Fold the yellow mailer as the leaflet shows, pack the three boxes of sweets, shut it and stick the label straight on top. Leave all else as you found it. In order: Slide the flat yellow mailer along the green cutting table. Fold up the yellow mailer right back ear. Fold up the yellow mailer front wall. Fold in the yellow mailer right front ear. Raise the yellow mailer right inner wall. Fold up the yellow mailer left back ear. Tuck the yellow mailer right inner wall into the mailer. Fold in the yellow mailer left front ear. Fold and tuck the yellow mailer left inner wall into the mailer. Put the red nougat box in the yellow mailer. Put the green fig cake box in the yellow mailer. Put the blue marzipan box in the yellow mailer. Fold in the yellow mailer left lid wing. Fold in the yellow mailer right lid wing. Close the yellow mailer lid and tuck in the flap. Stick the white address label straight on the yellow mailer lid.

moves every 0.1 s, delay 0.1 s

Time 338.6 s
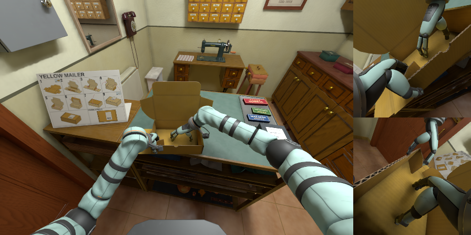C545 R508643345498600501400498504081t513493603i518589604m504590605e581590294 L477636329515599494495495400038t513485605i518434605m503436605e429626257 E500540

L489499501501500500500t500507500i500493500m500493500
L487499501501501500500t500503500i500499500m500497500
Rm501492503 L486499500502502500500t500506500i499497500m500494500
L484499499504504500500m500497500
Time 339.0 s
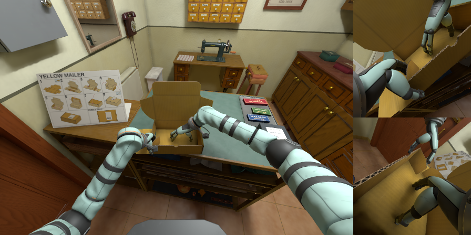C545 R508643345498600501400498504081t513493603i518589604m503590605e581590294 L472636330515599496494496400049t513491605i518428605m503430605e425626256 E500540

L481498498507507500500t500505500i500496500m500495500
L479497497510510500500t500504500i500497500
L477497496512512500500t500504500i500497500m500496500
L479497496512511500500i500498500
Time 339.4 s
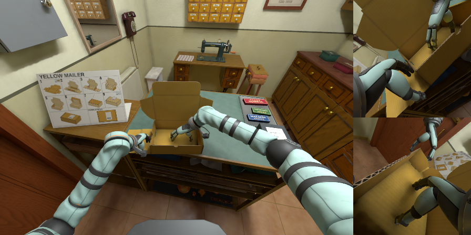C545 R508643345498600501400498504081t513493603i518589604m503590605e581590294 L464636329515599504484507402058t513496605i518425605m503425606e414625250 E500540

L484498497509508500500
L490499498506505500500
hold
hold
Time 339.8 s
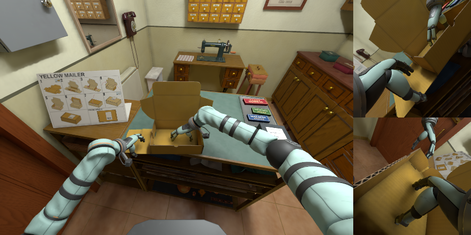C545 R508643345498600501400498504081t513493603i518589604m503590605e582590294 L457635328516597516471520406062t513498605i518423605m503423605e405622242 E500540

hold
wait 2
L501499501
hold
hold
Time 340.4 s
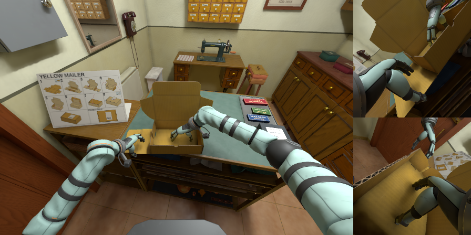C545 R508643345498600501400498504081t513493603i518589604m503590605e581590294 L457635329516597517471521407063t513498605i518423605m503423605e404622242 E500540

hold
hold
hold
hold
hold
hold
hold
hold
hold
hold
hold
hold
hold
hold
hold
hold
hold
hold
Rm502492502
hold
hold
hold
hold
hold
hold
hold
hold
hold
hold
Rm501493502
hold
hold
hold
hold
hold
hold
hold
hold
hold
hold
hold
Rt500501500
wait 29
L500499500500501500500
L499499500500503502500
L498499499501506504500
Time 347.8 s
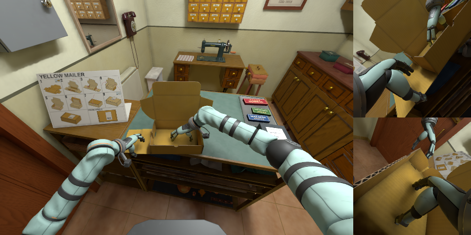C545 R508643345498600501400498504081t513493603i518589604m503590605e581590294 L457635329516597517470521407063t513498605i518423605m503423605e404622242 E500540

L496499498502510507500
L494498497503513509500
L494498497503515510500
L494498497503515510500i500501500
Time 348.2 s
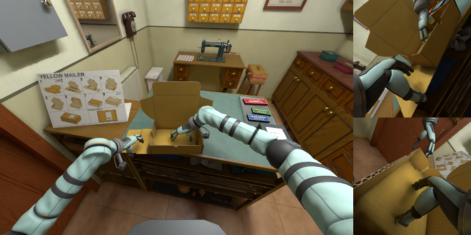C545 R508643345498600501400498504081t513493603i518589604m503590605e581590294 L455635327507598518453519414063t513498605i518423605m503423605e399618244 E500540

L494498497503515510500i500501500
L494499497503515510500i500501500
L494499496503515510500i500499500
L493499496503515511500t500501500i500500501
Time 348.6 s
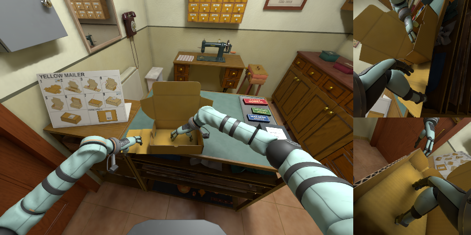C545 R508643345498600501400498504081t513493603i518589604m503590605e581590294 L451635326496597523432514428062t513498605i518424605m503423605e392612246 E500540

L493498497503515511500t500499500i500499500
L494498497503515510500i500501500
L494498496503515510500t500499500
Rm501494503 L494499496503515510500m500501500
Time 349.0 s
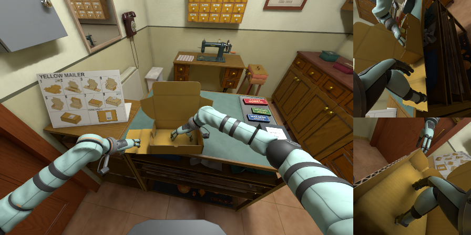C545 R508643345498600501400498504081t513493603i518589604m503590605e582590294 L448634325487595530415505447062t513498605i518424606m503423605e386605247 E500540

L494499496503516511500t500497500i500501500m500502500
L493499497503516511500t500501500i500499500m500500499
L493499497503515510500t500500499i500500499m500500499
Rm501493502 L493499496503515510500t500501500i500499500
